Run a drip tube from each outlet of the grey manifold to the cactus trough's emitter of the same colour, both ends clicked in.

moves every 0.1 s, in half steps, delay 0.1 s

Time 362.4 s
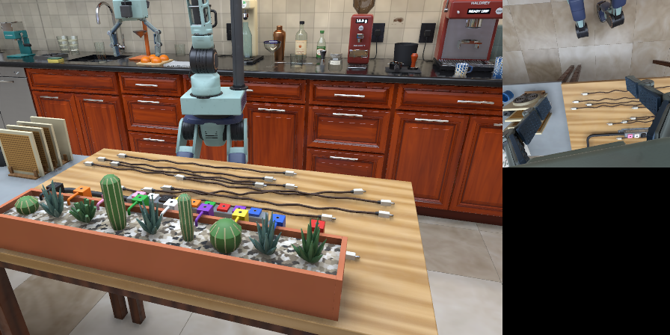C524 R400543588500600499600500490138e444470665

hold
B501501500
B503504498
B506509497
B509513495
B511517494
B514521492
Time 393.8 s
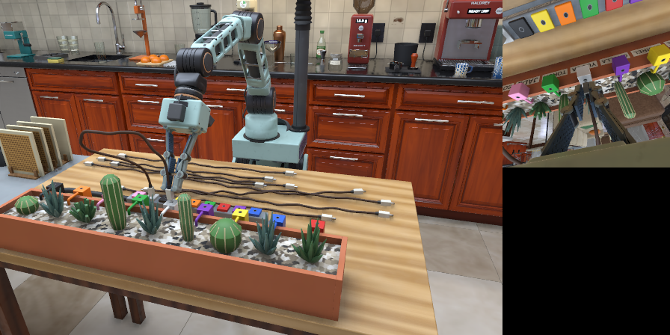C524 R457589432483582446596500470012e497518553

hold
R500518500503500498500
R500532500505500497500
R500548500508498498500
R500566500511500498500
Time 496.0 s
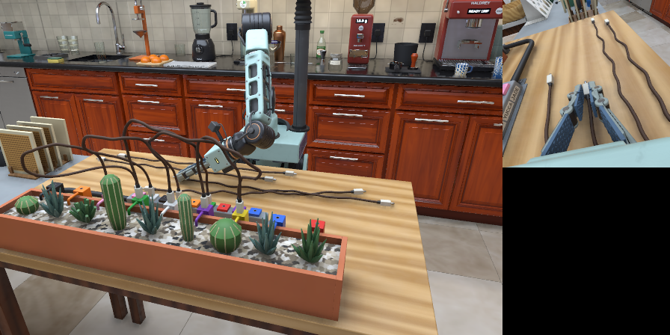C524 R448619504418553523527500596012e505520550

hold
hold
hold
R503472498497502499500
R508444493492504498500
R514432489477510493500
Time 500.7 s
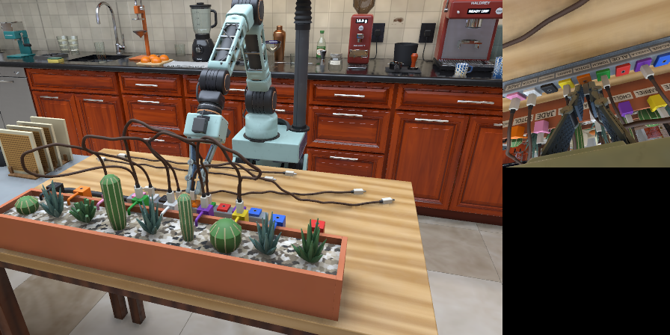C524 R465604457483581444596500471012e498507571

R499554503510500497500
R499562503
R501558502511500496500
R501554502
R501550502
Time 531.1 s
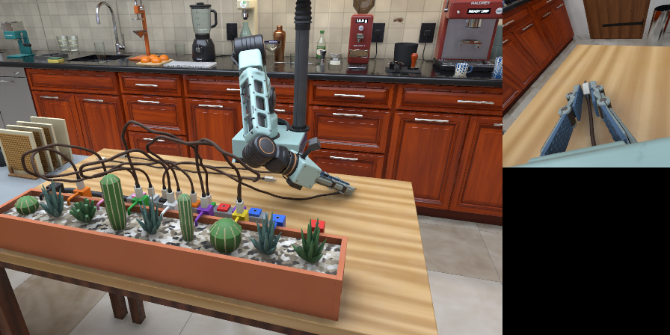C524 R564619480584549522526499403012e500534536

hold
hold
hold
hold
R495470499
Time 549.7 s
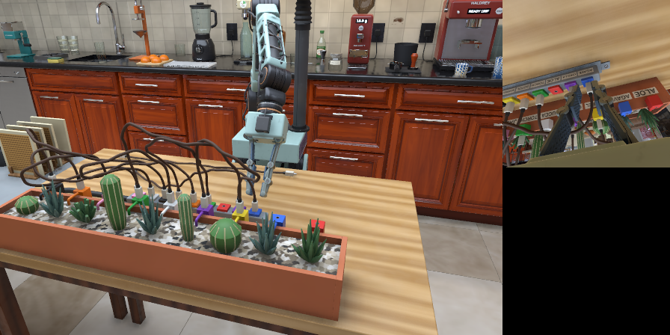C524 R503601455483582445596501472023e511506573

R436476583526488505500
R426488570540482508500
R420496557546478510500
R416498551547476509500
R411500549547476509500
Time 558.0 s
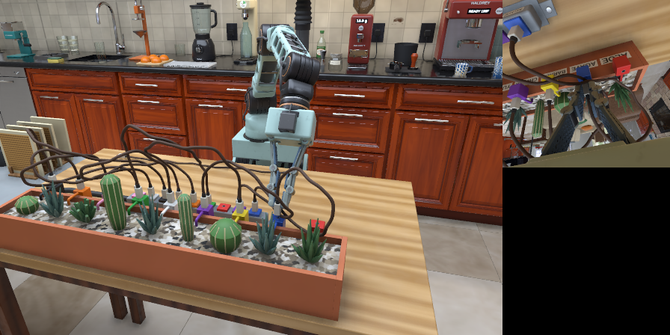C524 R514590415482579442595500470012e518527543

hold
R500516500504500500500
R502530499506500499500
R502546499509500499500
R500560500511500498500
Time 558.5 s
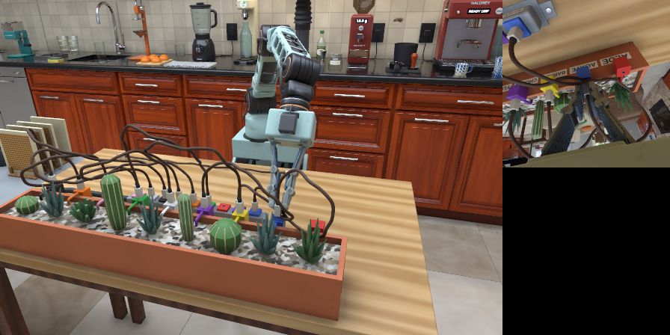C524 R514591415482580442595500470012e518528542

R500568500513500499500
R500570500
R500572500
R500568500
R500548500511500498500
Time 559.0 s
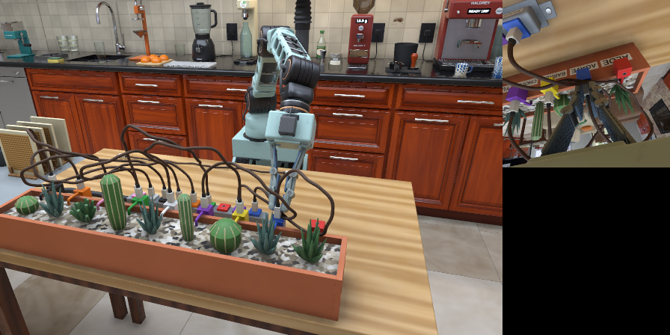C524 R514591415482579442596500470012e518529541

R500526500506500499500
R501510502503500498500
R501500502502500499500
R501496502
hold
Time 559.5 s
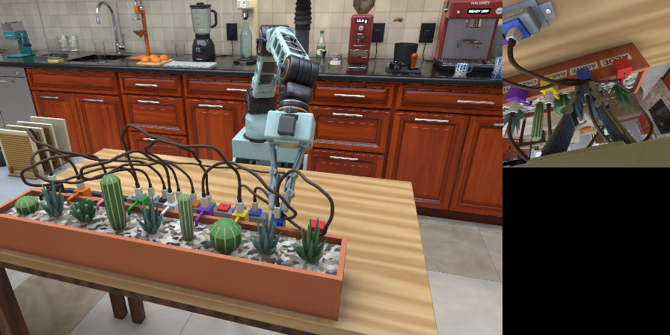C524 R514591415482580442596500470012e518528542

hold
R501496502498500501510
R501496502498500501507
hold
hold
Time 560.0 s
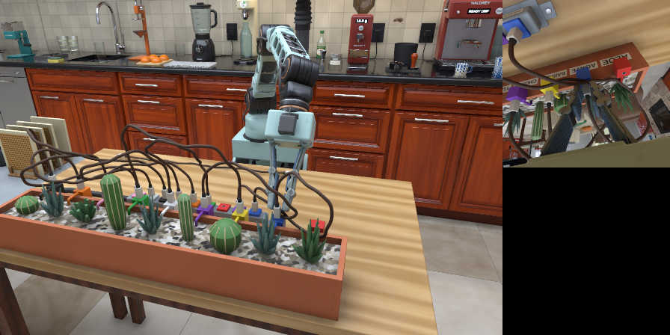C524 R515591415482580442596500471019e518527543

hold
hold
R498500497506500499500
R499500494508500498500
R499502494505500497500
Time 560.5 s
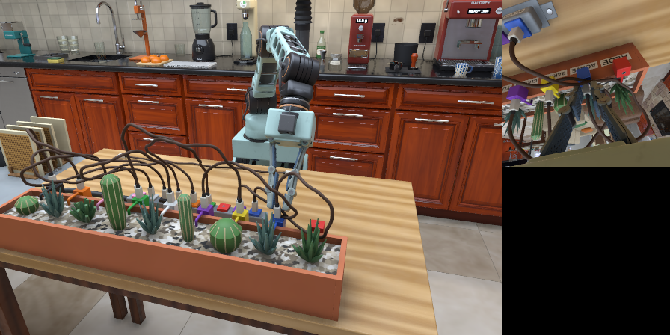C524 R514591414483582445596500470019e518529540

hold
hold
hold
R500500500500500500481
hold
hold
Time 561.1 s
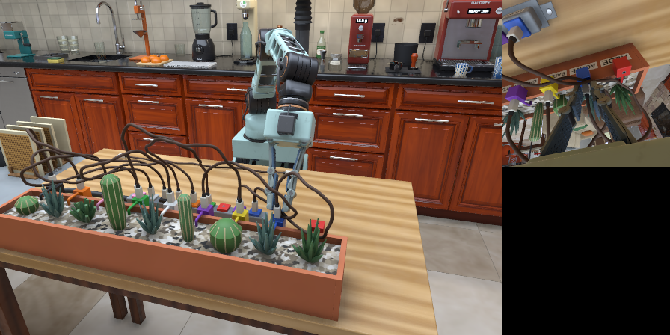C524 R514591414483582445596500470013e517530540

hold
hold
hold
hold
hold
R498510501499500503500
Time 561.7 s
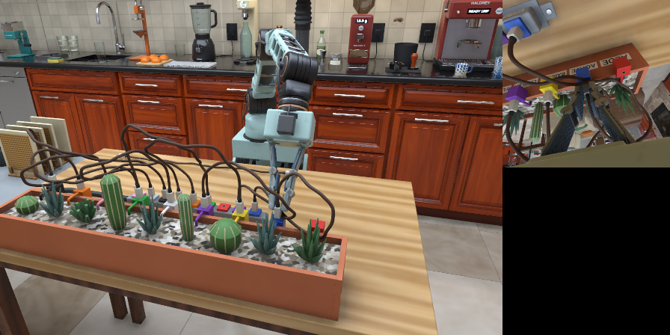C524 R514591414483582445596500470012e517530540

R499522503
R499538503504500502500
R498554501
R498566501512500500500
R499570498513500499500
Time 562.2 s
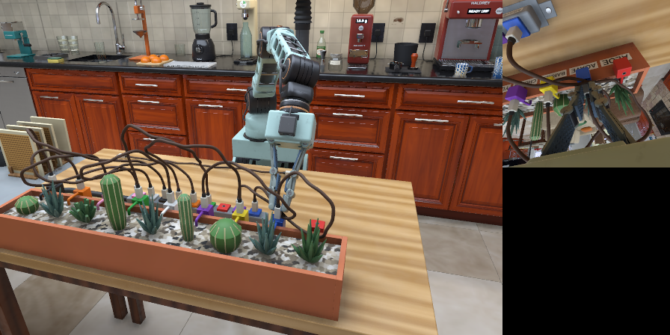C524 R514591414482580443596501471012e518529541

R499570498
R497568499
R498548501509500499500
R498526501504500500500
R498510501504502500500
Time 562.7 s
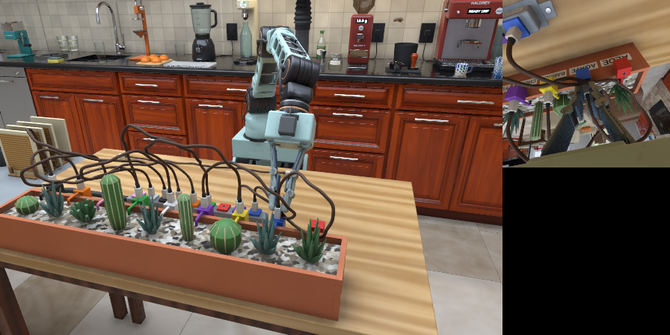C524 R514591414482580442596500471012e518529541

R498498501502502499500
R498494501500500500500
hold
hold
R498494501498500501511
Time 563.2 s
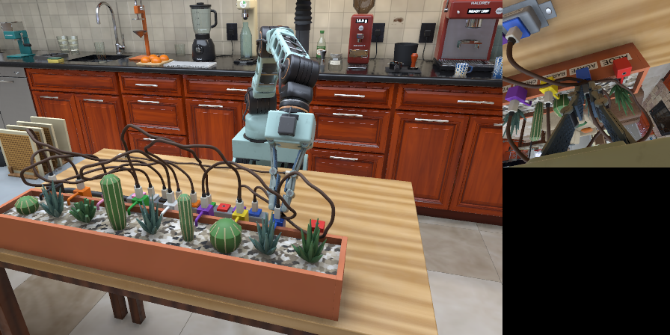C524 R514591414482581443596500471012e518528542

hold
hold
hold
hold
hold
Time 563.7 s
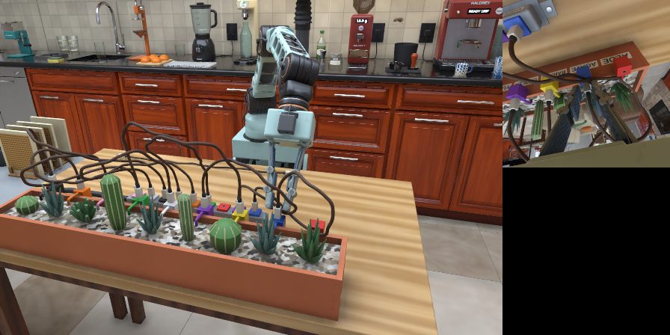C524 R514590415482580443596500471023e518528542

hold
R502504499503500498500
R502504499507500496500
hold
R499500498502500499500
hold
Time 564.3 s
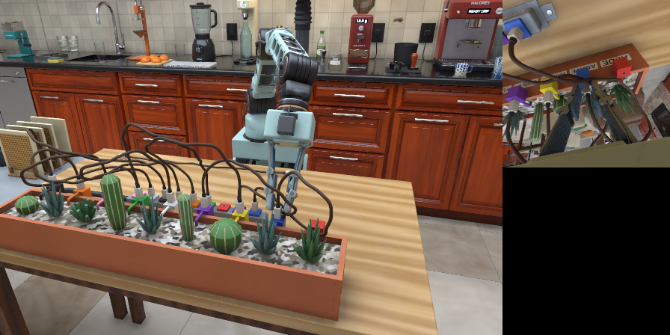C524 R514591414484582445596500471023e517530540

hold
hold
hold
R500500500500500500477
hold
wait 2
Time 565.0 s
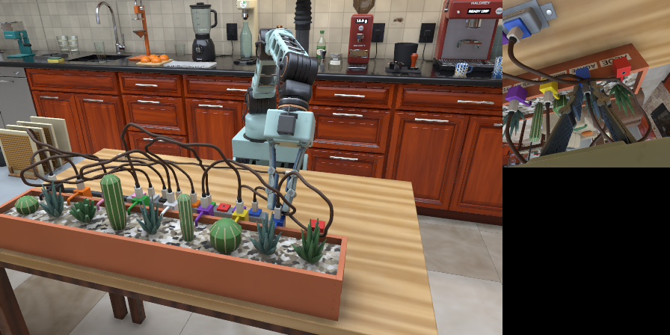C524 R514591414484582445596500471013e517530540

hold
hold
R500500500
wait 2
R500508500503500501500
R501518502504500502500
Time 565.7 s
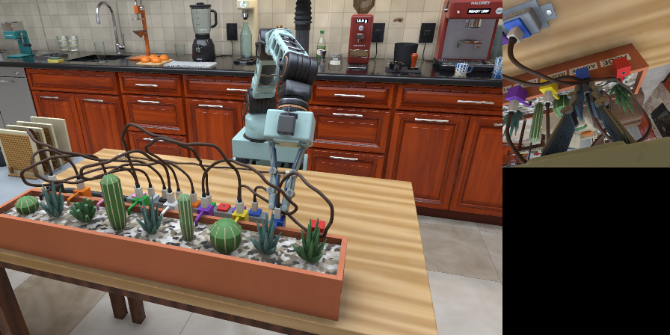C524 R514591414484582445596500471012e517530540

R501534502505500501500
R500552500510500501500
R500562500512500500500
R500570500513500499500
hold
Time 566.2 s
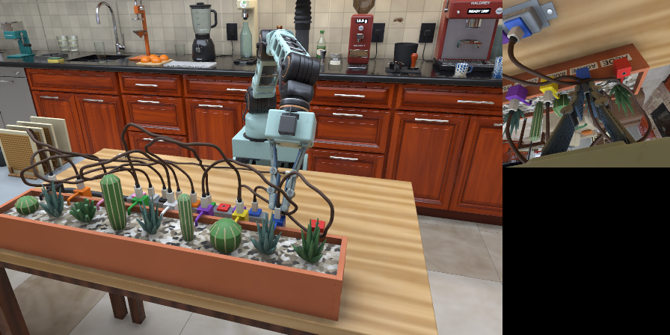C524 R514591414482581445596501471012e518531539

R502568499
R500548500511500498500
R500526500505500497500
R500510500503500498500
R501498502502500499500
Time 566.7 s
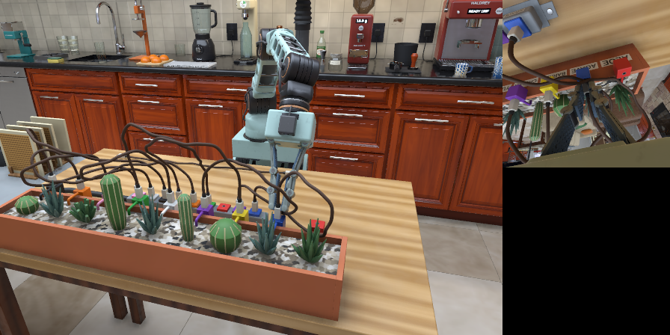C524 R514591414483581445596501471012e518530540

R501494502
hold
hold
R501494502500500500511
hold
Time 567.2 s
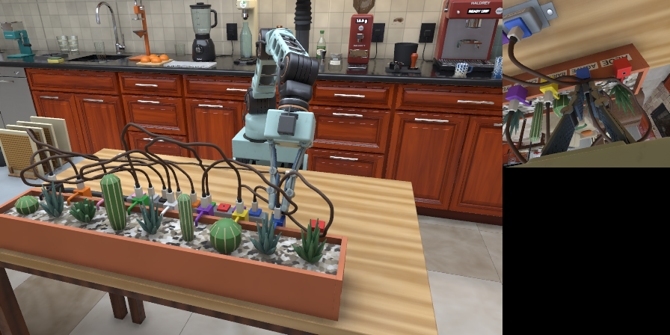C524 R514591414483582445596500471012e518530540

hold
hold
hold
R500502500
hold
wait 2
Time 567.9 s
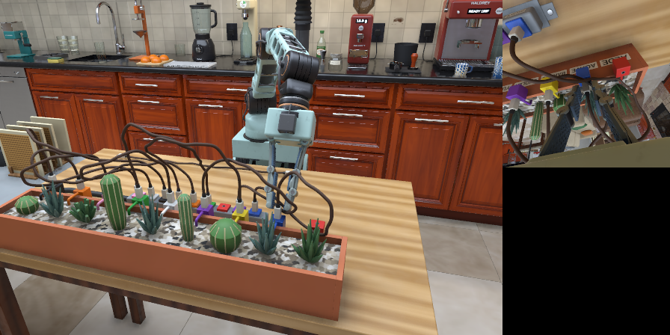C524 R514590415483582445596500471023e518529540

R507486524e496474524
R515470552
R521460581501504497500
R523468596505508492500
R517478595511516479500
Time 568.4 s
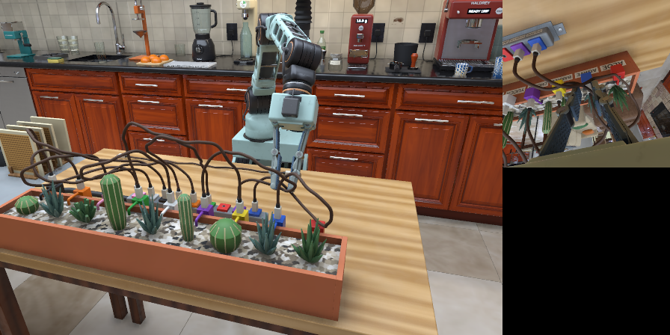C524 R519583430484583446595498469023e518516555

R511488584517524466500
R506500576521530462500
R505506570521532462500
R504510568521530462500
R500514570521530462500
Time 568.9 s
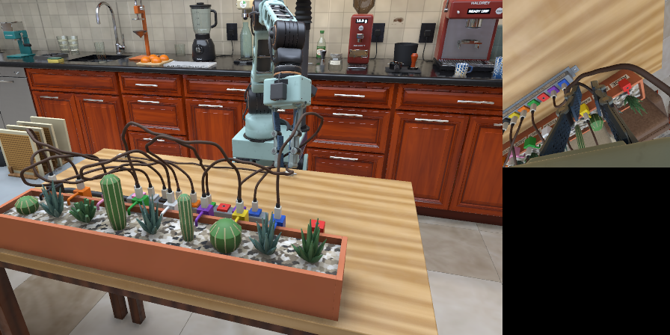C524 R520582449499592461581478446023e513510563

R500516570520532460500
R501518567520530460500
R505518570522530459500
R514518573524530458500
R524516582524528458500
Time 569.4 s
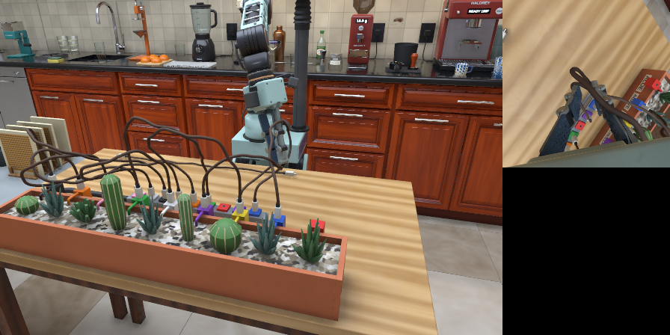C524 R516588467525593474547465419022e505506572

R528516588525528457500
R535516596528528453500
R545514601528524450500
R506492506499498503497 B500500500
R512486493496486516500
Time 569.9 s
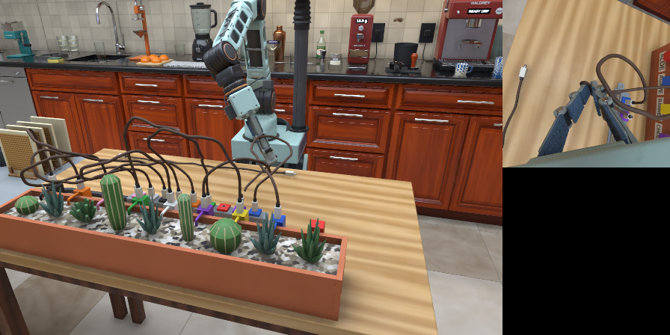C524 R510593477542586471512463408021e502503579

hold
hold
hold
hold
R510498508
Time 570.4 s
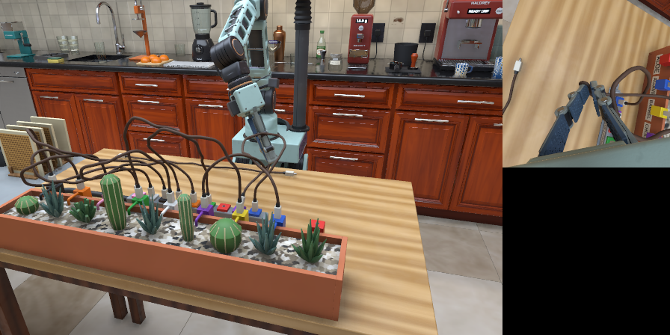C524 R512591476537588472521462410020e503504578

hold
hold
hold
R499492517
R498484539
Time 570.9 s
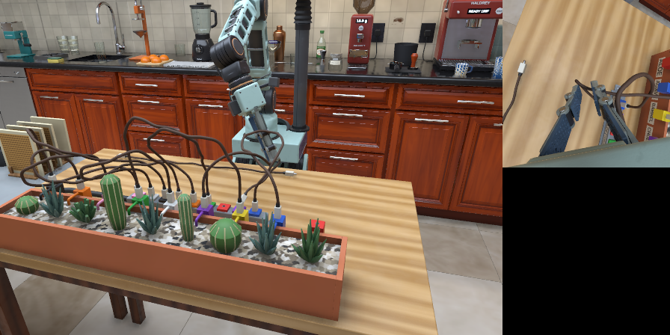C524 R512591476538588473522463410022e503504578

R498470559
R500462566
R504456565
R508458556
R508466544
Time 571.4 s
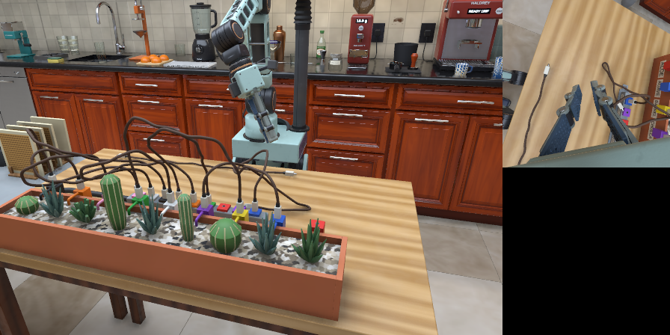C524 R512582492538588472522463410022e505500593

R506474529
R504488514
R500496504
R500500500
hold
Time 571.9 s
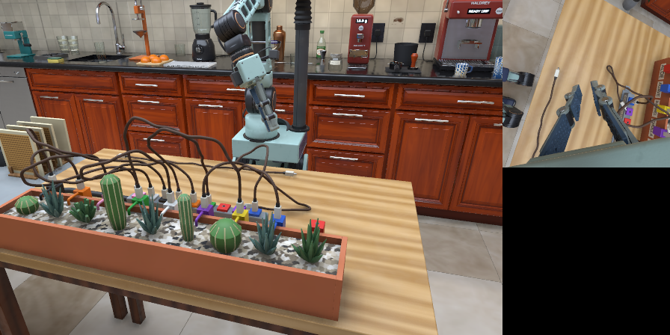C524 R513577498538588473522463410022e507499601

hold
hold
hold
R504520488498492501500
R510536478498482504500
R509534476498468508500
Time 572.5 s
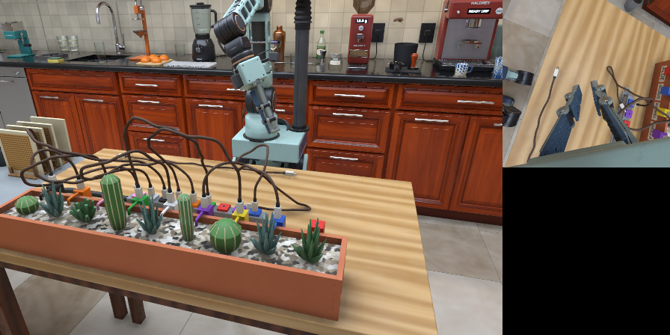C524 R514581495539589475528463412022e506499597

R507520484497456514500
R504512488496450516500
R504510491496450516500
R503510489497452518500
R503510489495452519500
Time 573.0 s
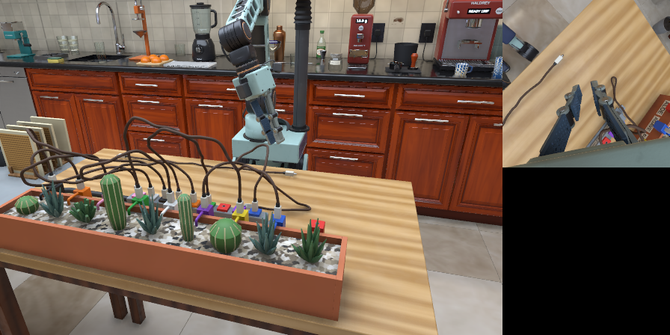C524 R516585492534593487565467432022e505501587

R505510490496452521500
R503510489499454522500
R504510488500454523500
R504512488498454524500
R504510491499454526500
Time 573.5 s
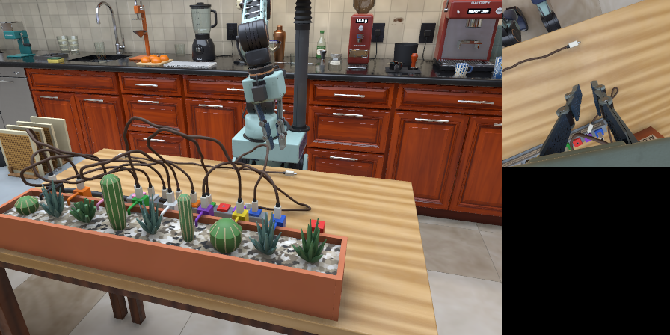C524 R517588489518598497593482468022e506504578

R505510490500456528500
R505512490501456529500
R505512490501456529500
R503512489503458528500
R504512488503460528500
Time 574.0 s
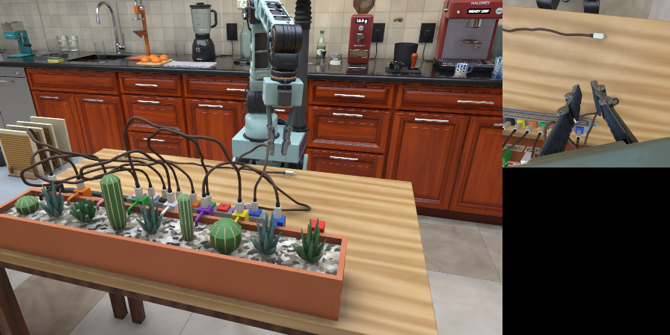C524 R518591486492600500599508511022e510506572

R504512488502458531500
R504512488504458533500
R504512488505460535500
R502514487505462535500
R502514487505462535500
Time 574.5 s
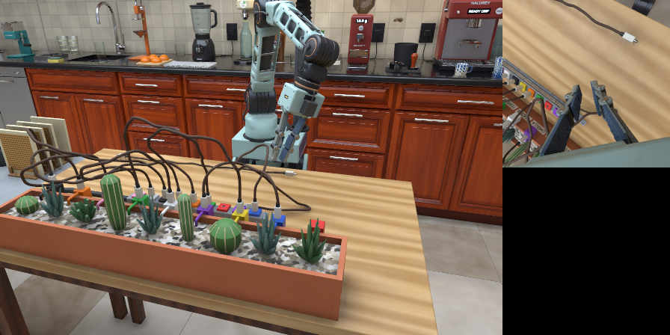C524 R519594483463593494581535547022e516508568

R502514487507462535500
R502514487508462537500
R499514487508464537500
R497516488508464537500
R496514486507464535500
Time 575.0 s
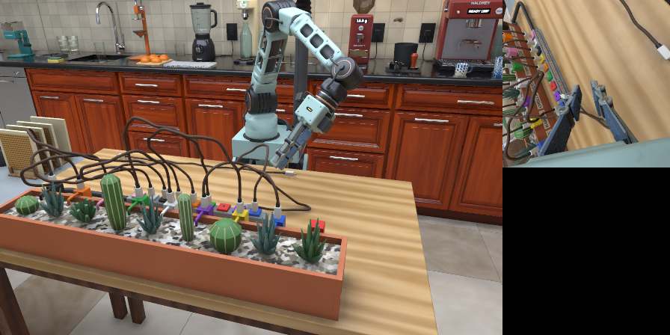C524 R519599479436574480539554575022e525512563

R495514484507464535500
R495514484508466537500
R494516483509464539500
R491514482508464537500
R487514482508464537500
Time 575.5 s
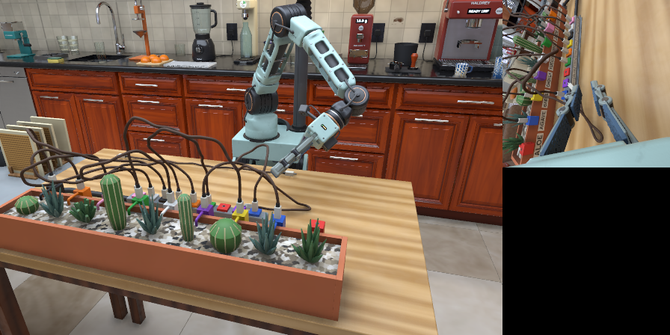C524 R518602475424553463497554584022e530515561

R487516482506466536500
R484514477504466537500
R481514472503464536500
R469514460503476524500
R462514448500488512500
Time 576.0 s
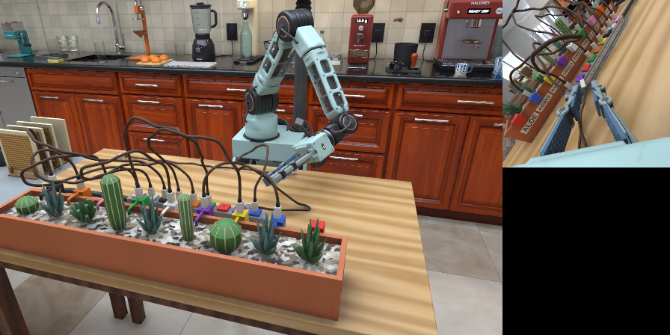C524 R512607467426528439452541577022e534519557

R464512452
R474508464500498500500
R487502482500498500500
hold
hold
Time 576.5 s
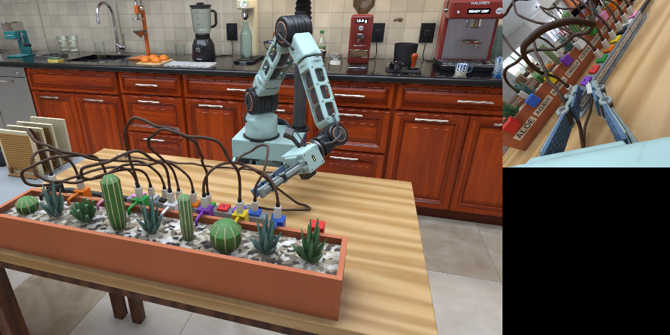C524 R507609459427527437450541576022e533522552

hold
R493516492499502503500
R487528482499504505500
R483528480499504505500
R483516484499504505500
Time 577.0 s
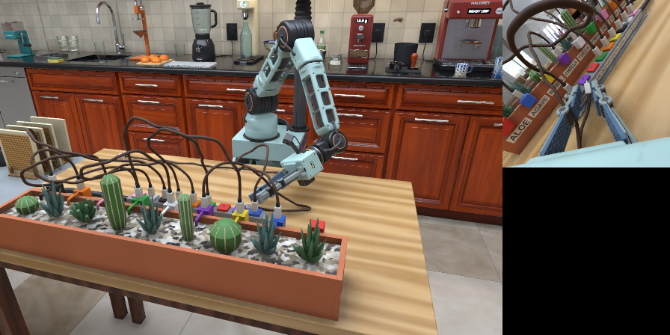C524 R504613456425524439450540577022e535526548

R490508492
hold
hold
hold
hold
